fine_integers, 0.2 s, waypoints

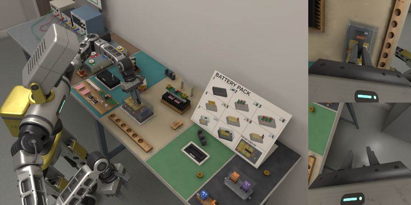R 429 -301 153, 42 -5 -90, -12 -99 0, 40. L 395 266 95, 29 -26 -92, -67 -74 0, 13. Base. Camera 575 -813 1186, -6 70 -71, 100 9 1
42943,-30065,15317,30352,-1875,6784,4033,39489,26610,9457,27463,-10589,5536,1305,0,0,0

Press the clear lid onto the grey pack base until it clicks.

42939,-30152,15309,30392,-1744,6787,4033,39373,26738,9100,27487,-10485,5678,0,0,2,1
